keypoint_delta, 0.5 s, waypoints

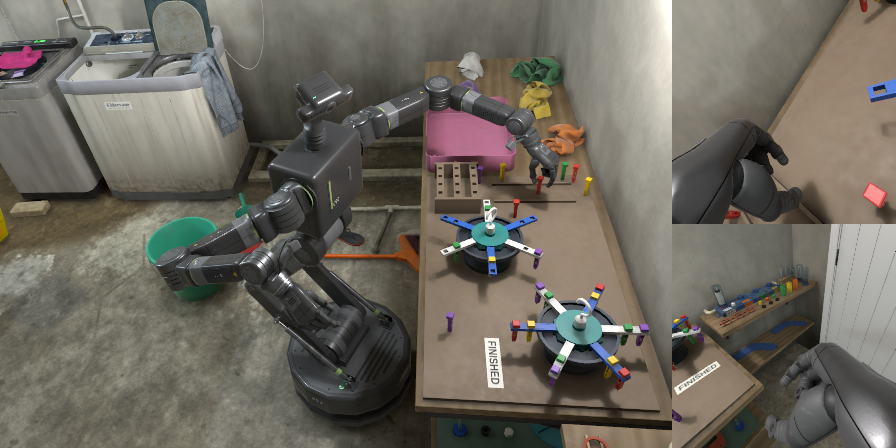R -134 1082 883, 62 76 20, 31 -1 -95, 23, tips 14 20 124, 15 74 125, 7 43 74, -10 41 66, -21 40 60. L 554 1212 1493, 0 100 -1, -78 0 62, 17, tips 15 -24 125, 15 -70 126, 6 -43 74, -10 -40 66, -21 -39 60. Base. Camera 1352, -8 66 75, 99 12 0

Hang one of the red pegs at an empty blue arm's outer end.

R500500500499500505501500497t500500500i500500500m500500500r500500500l500500500 L526520588504499500497500506t500500500i500500500m500500500r500500500l500500500 B500500500
